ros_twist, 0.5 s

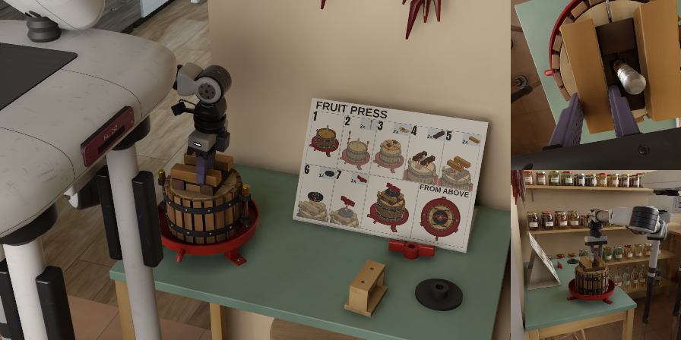R 544 -83 205, 0 14 -99, 100 0 0, 29. Base. Camera -825 -750 1113, 80 32 -51, 36 -93 -3

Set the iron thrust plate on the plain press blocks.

twist: {linear: {x: 0.000, y: -0.001, z: 0.014}, angular: {x: 0.00, y: 0.00, z: 0.00}}
gripper: {position: 0.044}
cmd_vel: {linear: {x: 0.000, y: 0.000}, angular: {z: 0.000}}
